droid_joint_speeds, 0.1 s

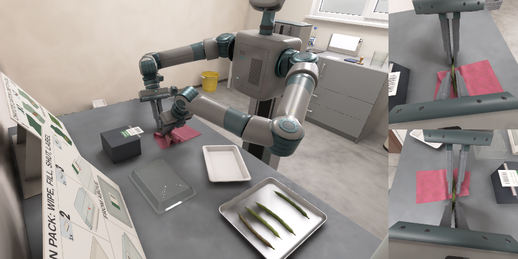R joints 71 38 -70 108 -94 72 -17, 596 -58 23, 7 51 -86, 99 -14 0, 9. L joints 72 32 -73 102 -90 67 -24, 601 -3 19, 1 -58 -82, -100 -2 0, 15. Torso joints 617. Base. Camera 1045 778 567, -52 -68 -51, -81 59 4

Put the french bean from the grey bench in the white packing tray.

[-0.05, 0.19, 0.06, 0.00, 0.11, 0.01, -0.20, 0.94, 0.00, 0.00, 0.00, 0.00, 0.00, 0.00, -0.01, 0.90, 0.000, 0.000, 0.000, 0.00]
